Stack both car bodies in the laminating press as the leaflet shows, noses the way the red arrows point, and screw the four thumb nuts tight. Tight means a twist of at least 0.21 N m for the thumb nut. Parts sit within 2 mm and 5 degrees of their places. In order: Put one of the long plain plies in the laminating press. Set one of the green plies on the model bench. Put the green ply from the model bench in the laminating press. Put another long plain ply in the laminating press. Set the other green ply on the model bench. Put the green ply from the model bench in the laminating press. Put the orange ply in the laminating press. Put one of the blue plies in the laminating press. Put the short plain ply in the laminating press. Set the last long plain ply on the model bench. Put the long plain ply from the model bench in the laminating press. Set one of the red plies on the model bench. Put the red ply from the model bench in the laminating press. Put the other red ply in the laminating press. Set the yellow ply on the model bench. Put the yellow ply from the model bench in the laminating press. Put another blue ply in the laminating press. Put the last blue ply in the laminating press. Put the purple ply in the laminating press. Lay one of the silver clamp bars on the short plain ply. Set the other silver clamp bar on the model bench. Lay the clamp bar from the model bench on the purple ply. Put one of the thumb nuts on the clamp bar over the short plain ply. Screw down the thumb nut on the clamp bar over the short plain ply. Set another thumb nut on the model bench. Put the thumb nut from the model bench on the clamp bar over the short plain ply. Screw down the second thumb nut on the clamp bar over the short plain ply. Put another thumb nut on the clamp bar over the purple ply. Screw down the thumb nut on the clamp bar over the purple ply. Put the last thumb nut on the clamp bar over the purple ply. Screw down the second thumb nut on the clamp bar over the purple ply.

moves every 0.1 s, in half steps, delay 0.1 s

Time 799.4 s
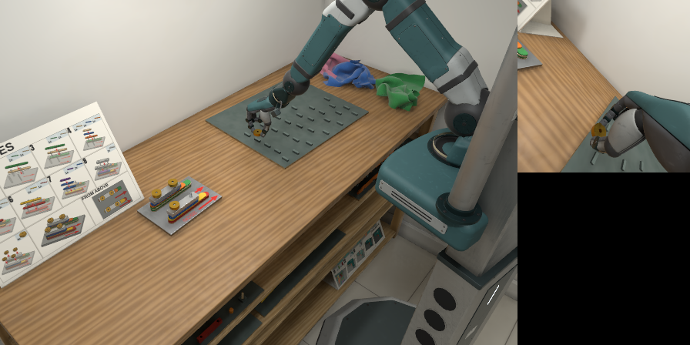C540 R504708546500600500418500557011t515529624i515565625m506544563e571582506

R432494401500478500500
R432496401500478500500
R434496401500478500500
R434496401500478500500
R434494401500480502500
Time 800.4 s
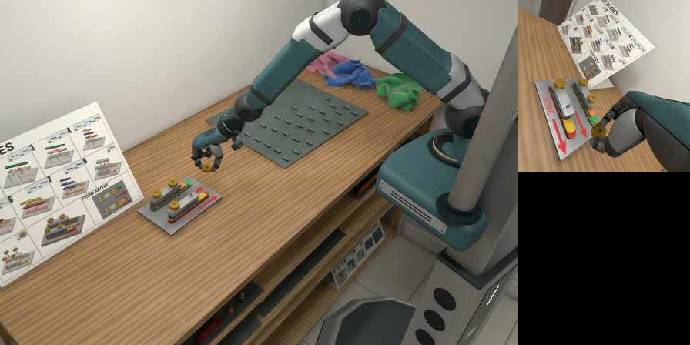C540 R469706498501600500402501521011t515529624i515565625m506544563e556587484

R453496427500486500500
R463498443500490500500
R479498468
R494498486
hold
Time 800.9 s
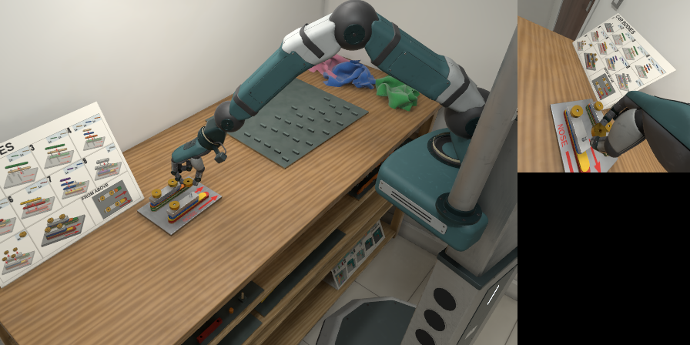C540 R459706484500600500401500512011t515529624i515565625m506544563e552592476

hold
R504512498500500500500
R508526496
R508530496
R504524498
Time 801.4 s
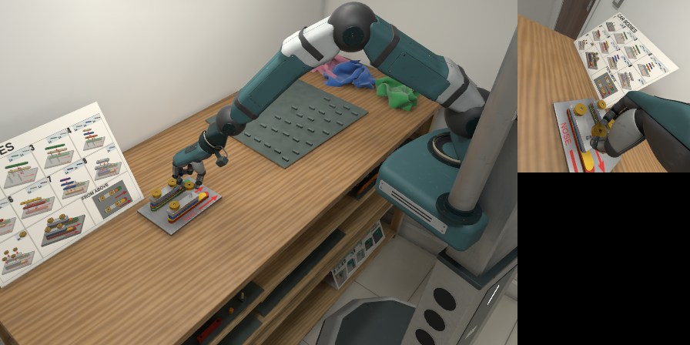C540 R460710483500600500401500512011t515529624i515565625m506544563e550594476

R502514500
hold
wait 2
R500500500
R500504502
R500506502
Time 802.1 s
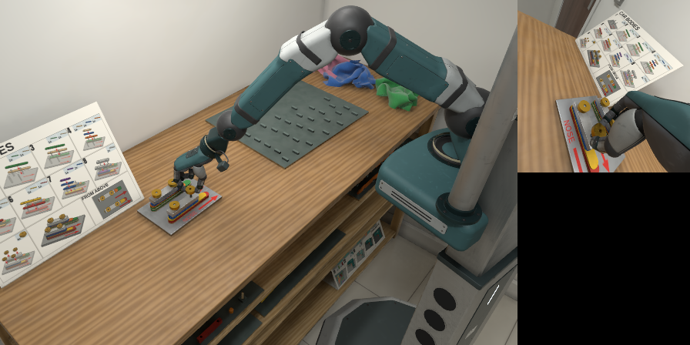C540 R460712483500600500401500512011t515529624i515565625m506544563e550595476

R500506502
R500506500
R500506500
R500506500
R502506500
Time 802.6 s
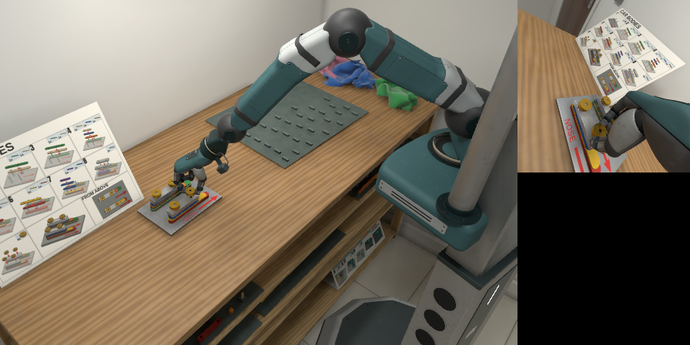C540 R460714483500600500401500512011t515529624i515565625m506544563e549596476

R502504500
R500504500
R500504500
R500504500
hold
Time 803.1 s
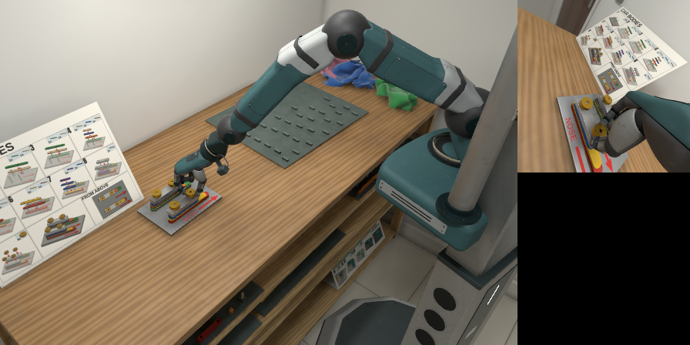C540 R460715483500600500401500512010t515529624i515565625m506544563e549597477

hold
Rt501506499i501494499
Rt500501500i500500501
Rt500498500i500502500
hold
R500502500
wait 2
R498498502
R502498498
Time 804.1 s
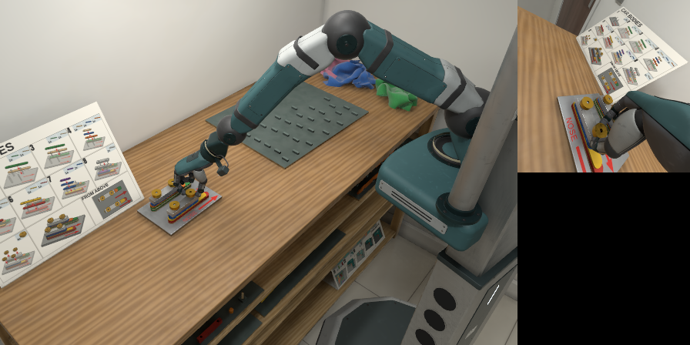C540 R460715483500600500401500512014t515527624i515568625m506544563e549597477

R512498488500498500500i500499500
R516498490
R510500502
R510502516500502500500i501494499
R517502530500506500500i501492499
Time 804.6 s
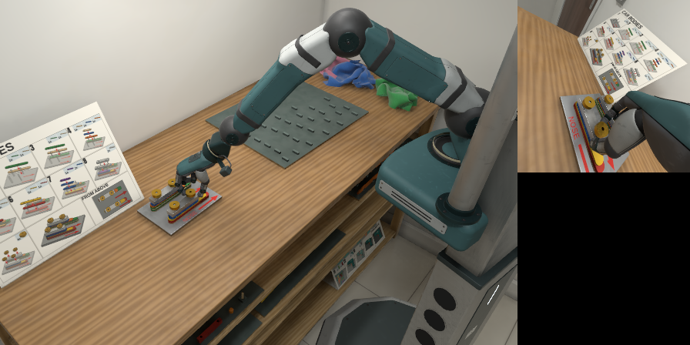C540 R462715483500600500401500512016t515527624i515573626m506544563e549596477

R503500530i501491498
R468500521i501489498
R456500501i501492498
R476500480500496500500t500498500i500500501m500500502
R495500466500494500500i499504501
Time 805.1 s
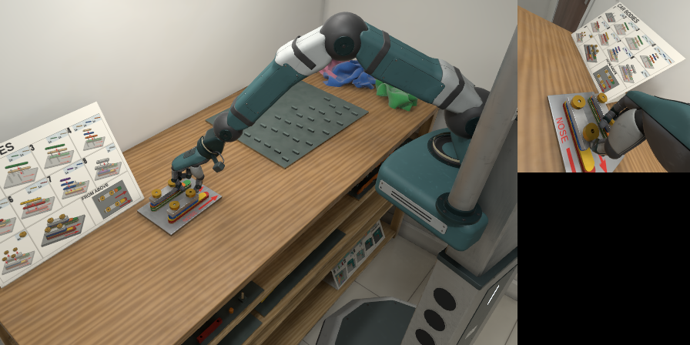C540 R458715486500600500401500513015t510523624i516563624m506544564e548599478

R491500460500494502500t505502500
R501500466500496502500t508505500i500503500m500500502
R534498479t508509499i500501500m500500502
R546498501t505509499
R524498522500504500500t500502500i500501500m500500502
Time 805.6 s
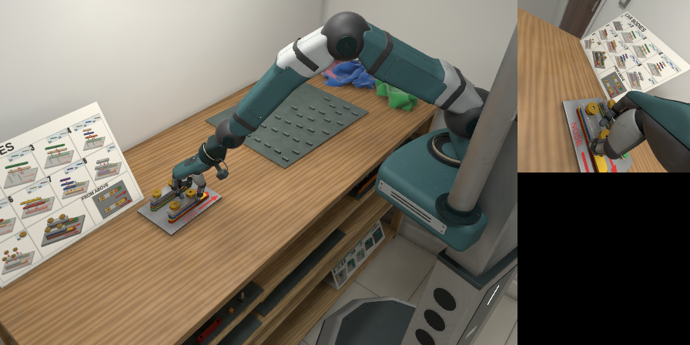C540 R462715479499600500400499510015t517526624i515569625m506544567e549596475

R505502534500506498500t498499500i500499500m500500502
R511504542500508498500i500495499m500499504
R501502538
R468500525500504500500i500492499
R454500501500500500500
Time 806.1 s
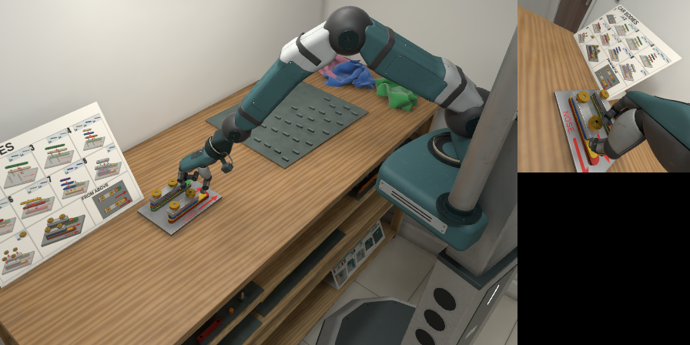C540 R461715487500600500401500514015t516526624i515568625m506543571e549598478

R478500478500496500500i500499500m500500502
R495498466500494500500t501501500i500501500
R491498460500494500500i500502500
R501500468500496502500t506506500
R534500479500498502500t507509500
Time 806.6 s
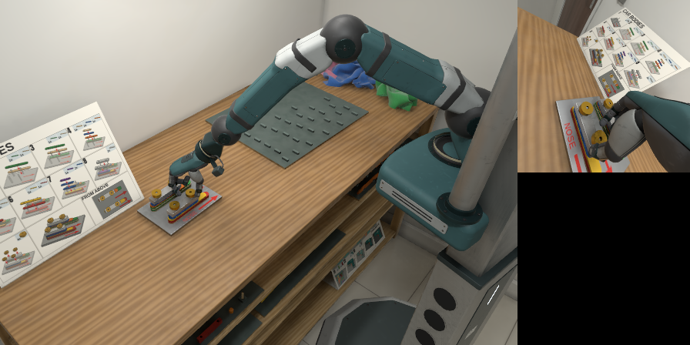C540 R457715480500600500400500510021t514520625i515569625m506543573e548599475

R546498499t505509499
R524498522500504500500t500502500m500501501
R505502534500506498500t498499500
R509504540500508498500i499495500
R501502536t499498500i499494500
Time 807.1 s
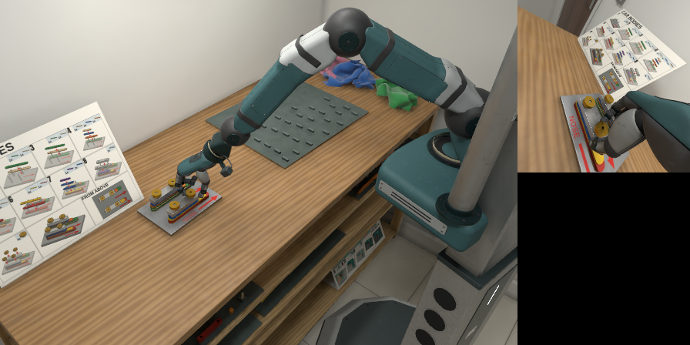C540 R463715484500600500401500513018t516526624i515574626m506544574e550596477

R468500525i500492499
R456500503
R476500480500496500500i500499500
R495498466500494502500i500501500
R491498460500494502500t504504500i500502500
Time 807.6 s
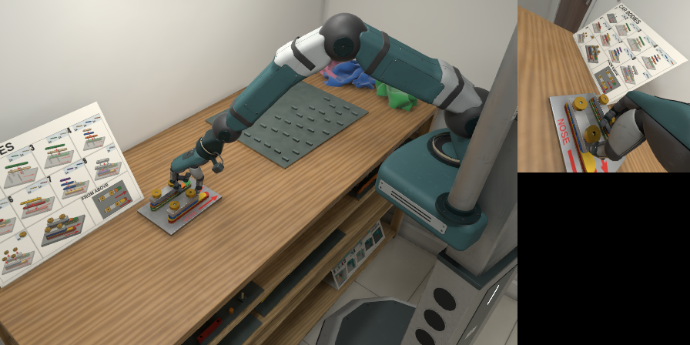C540 R458715485501600500401500512020t512521625i515567625m506544574e548599478

R501500466500496500500t505506500i500501500
R534500479t505509499
R546498499t503509499
R524498522500504500500t500502500
R505500534500506500500t499499500
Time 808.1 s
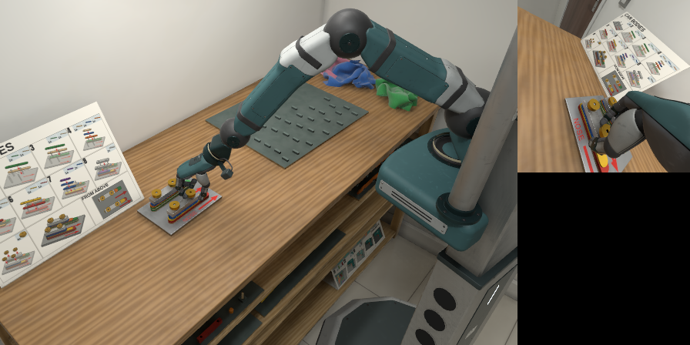C540 R463715480500600500401500510016t517527624i515573626m506544574e549596475

R509502542500508500500i500495499
R501502536t499498500i500494499
R468502525i500492499
R456502501
R476500480500496500500i499500500
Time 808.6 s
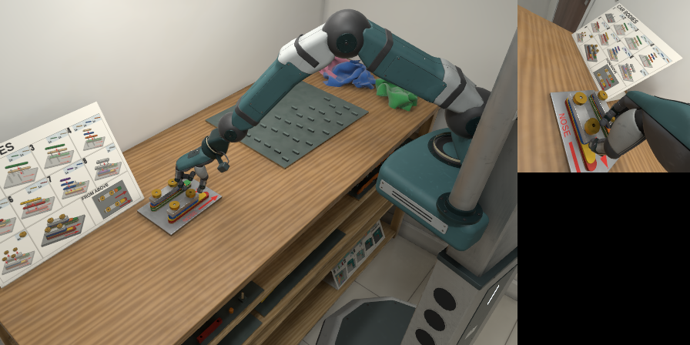C540 R458715487500600500401500514017t514524624i515567625m506544574e548599478

R495498466500494500500i500502500
R491498460500494500500t505504500
R501500466500496500500
R534498479t507509499
R546498499t504509499
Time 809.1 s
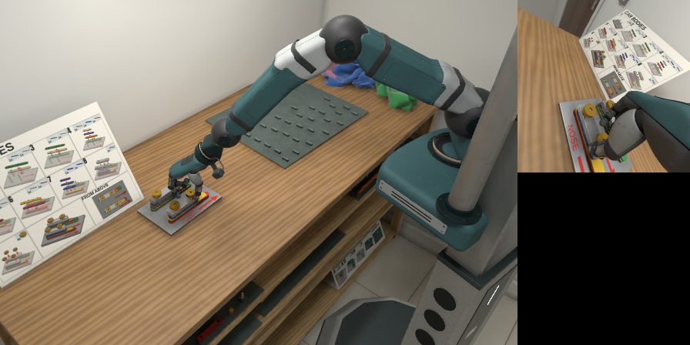C540 R460715479500600500400500509017t516524625i515569625m506544574e548597475

R524498522500504500500t500502499
R505502534500506500500t498499500
R509504540500508500500
R501500536i499494500
R468500525i500492499
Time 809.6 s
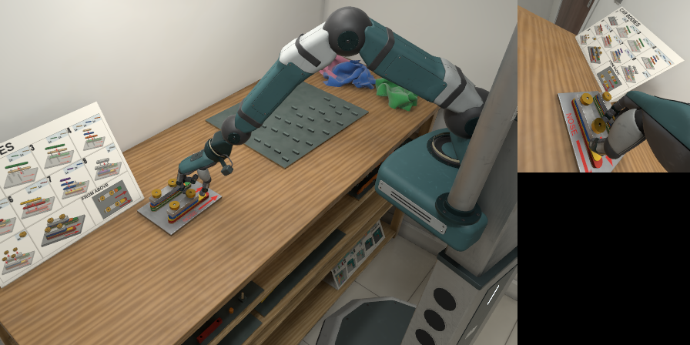C540 R463715486499600500401499514017t515526624i515572626m506544574e549596478

R456502503t500499500
R476502480500496500500i500499500m500500501
R495498466500494500500i500502500
R491498460500494500500t505504500
R501498466500496500500t506506500i500501500
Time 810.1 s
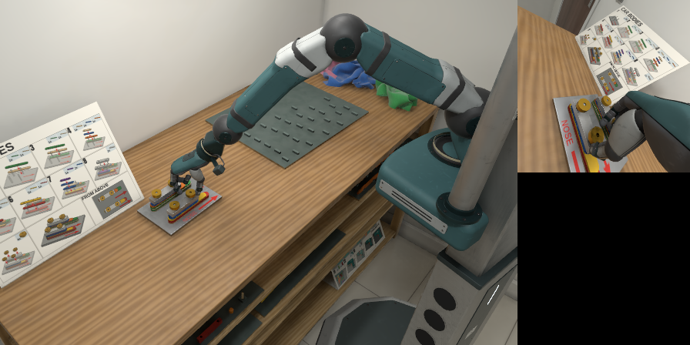C540 R457715482501600500401501511023t511518625i515568625m507544575e547600476

R534498479t506509499
R546498499t503509499
R524498522500504502500t500502500
R505502534500506500500t499499500
R509504540500508498500t498497500i499495499
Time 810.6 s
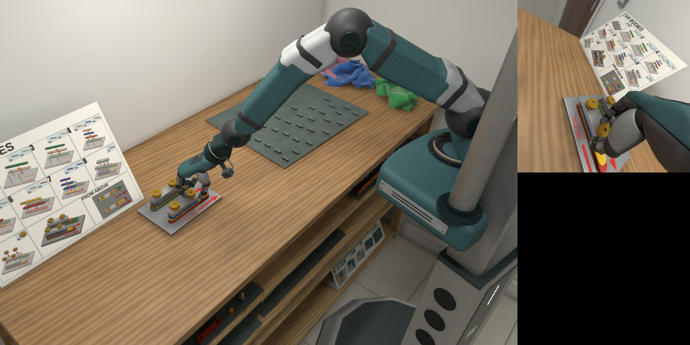C540 R462715481499600500401499511016t517527624i516573626m506544575e549596475

R509502534
R490500522500504500500i500492499
R478500508
Ri500499500
Ri500501500
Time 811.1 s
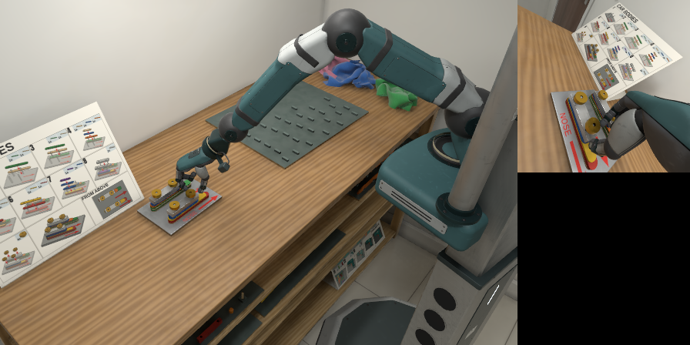C540 R461715487500600500401500514016t515525624i515567625m507544575e549597478

Ri500502500
hold
R490500502
R476500502
R478500494500498500500
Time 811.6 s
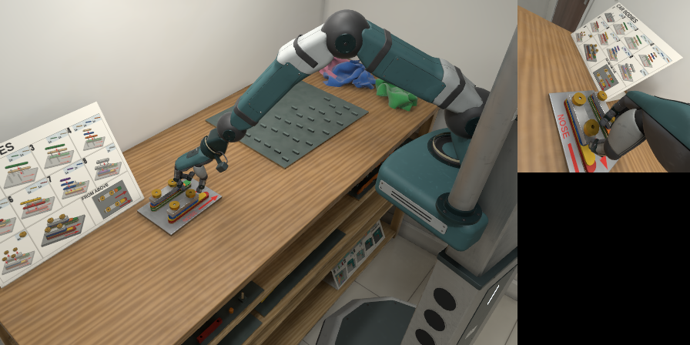C540 R458715488500600500401500514017t515524624i515569625m507544575e548599479

R494500476500496500500
R499500464500494500500
R491500460500494500500t505503500
R501500468500494500500t507506500
R534500479t507510500
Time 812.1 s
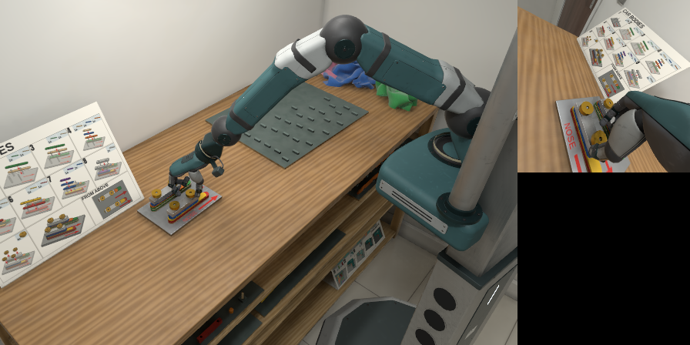C540 R457715481500600500401500510024t512517625i515569625m507544575e547600476

R546498499500502500500t504509499
R524498522500504500500t500502500
R505500534500506500500t498499500i500499500
R511502540500508500500t498498500
R501500536i500494499
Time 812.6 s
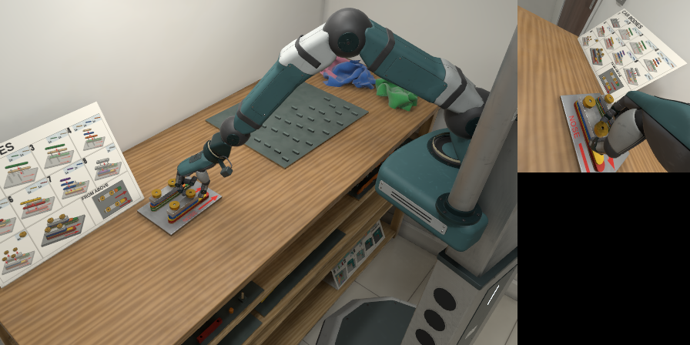C540 R463715484499600500401499513018t516526624i515574626m507544575e550596477

R468500525500504498500i500492499
R454502501500500498500
R476502478500496500500i500500501
R495498466500494502500t501501500i500502500
R493498460500494502500t505504500
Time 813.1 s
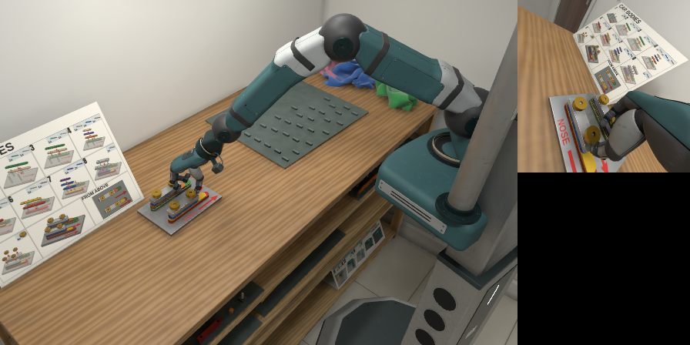C540 R458715484500600500401500512021t510520624i515568626m507544575e548599477

R501500468t507506500
R534500479500498500500t507509499
R546498499t505508499
R524498522500504500500t501502500
R505500534500506500500t498499500
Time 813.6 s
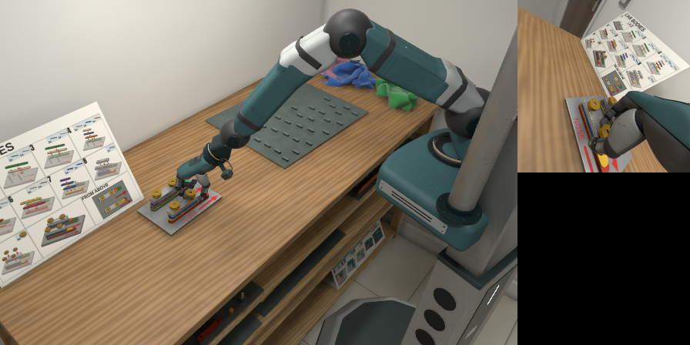C540 R463715480500600500401500510016t518527624i516573626m507544575e549596475

R509502540500508498500i499495500
R501500536i499494500
R468500525t499499500i500492499
R456502503500500500500
R476502480500496500500i500499500
